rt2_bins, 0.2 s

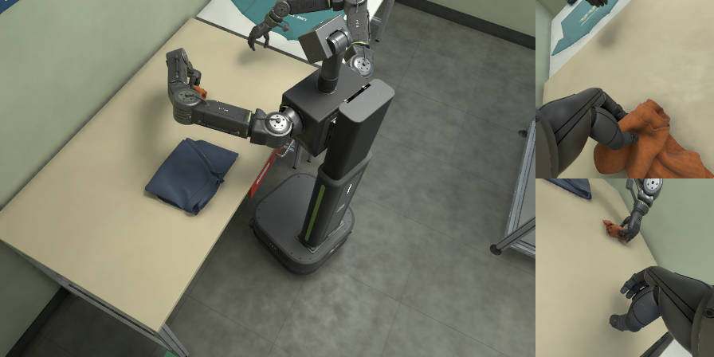R 535 -152 916, 0 1 -100, 44 90 0, 38, tips 13 14 104, 18 65 105, 3 64 105, -10 65 102, -24 67 92. L 574 183 852, -16 24 -96, -31 91 27, 9, tips 13 -19 105, 18 -41 105, 3 -41 106, -11 -40 103, -23 -73 92. Base. Camera -481 847 2158, 35 -39 -86, -69 -72 5

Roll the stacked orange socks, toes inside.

0 128 128 128 128 128 128 136 128 128 128 128 128 128 128 128 128 128 128 128 128 128 128 128 129 129 126 126 128 254 128 127 127 128 128 127 128 128 128 128 128 128 128 128 128 128 128 128
